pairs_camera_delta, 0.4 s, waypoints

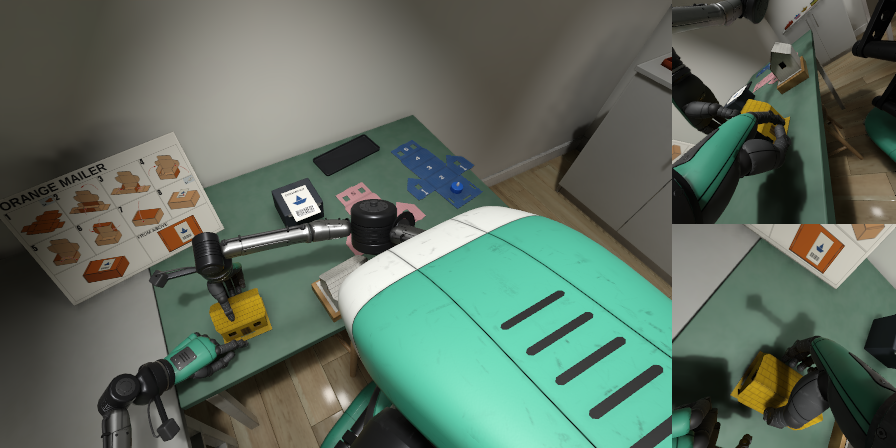R -252 190 845, 19 87 46, -35 -38 86, 71, tips 15 4 124, 21 90 125, 4 90 125, -13 90 122, -27 88 109. L -257 310 804, 19 43 88, -65 73 -22, 0, tips 32 -78 94, 29 -110 121, 5 -40 64, -10 -38 59, -22 -38 55. Base. Camera 861, -2 -60 -80

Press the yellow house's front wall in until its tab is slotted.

R: position x=+0 y=+0 z=+0 rotation rx=+0.1 ry=+0.0 rz=+0.0 grip=-1 thumb thumb_x=+0 thumb_y=+0 thumb_z=+0 index index_x=+0 index_y=+0 index_z=+0 middle middle_x=+0 middle_y=+0 middle_z=+0 ring ring_x=+0 ring_y=+0 ring_z=+0 little little_x=-1 little_y=+3 little_z=-1 | L: position x=-8 y=-5 z=+27 rotation rx=+0.0 ry=-0.3 rz=-0.4 thumb thumb_x=+0 thumb_y=+0 thumb_z=+0 middle middle_x=+0 middle_y=+0 middle_z=+0 ring ring_x=+0 ring_y=+0 ring_z=+0 little little_x=+0 little_y=+0 little_z=+0 | base forward=+0 left=+0 turn_left=+0.0
